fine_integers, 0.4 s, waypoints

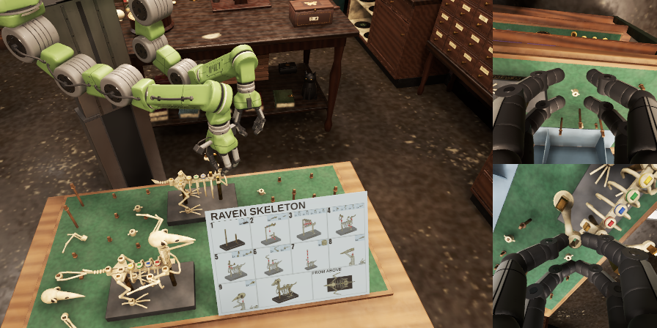R 623 101 220, 0 2 -100, -99 -11 0, 10, tips 18 -13 146, 18 13 146, -18 5 146, -18 -5 146. L 489 300 182, 19 -9 -98, 44 90 0, 24, tips 18 20 147, 18 -20 146, -18 -19 146, -18 19 146. Base. Camera 1314 -307 979, -59 42 -69, 61 79 -4
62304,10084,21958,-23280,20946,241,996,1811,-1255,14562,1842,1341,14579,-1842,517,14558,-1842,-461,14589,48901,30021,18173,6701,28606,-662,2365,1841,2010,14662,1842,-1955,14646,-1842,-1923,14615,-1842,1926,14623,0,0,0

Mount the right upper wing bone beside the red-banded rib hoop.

62120,9938,21768,-23278,20947,241,0,1815,544,13623,1842,-1406,13126,-1842,-2040,12904,-1842,2298,12824,48907,30022,18168,6704,28614,-657,2372,1841,2008,14667,1842,-1967,14610,-1842,-1956,14625,-1842,1958,14633,-1,-6,-2
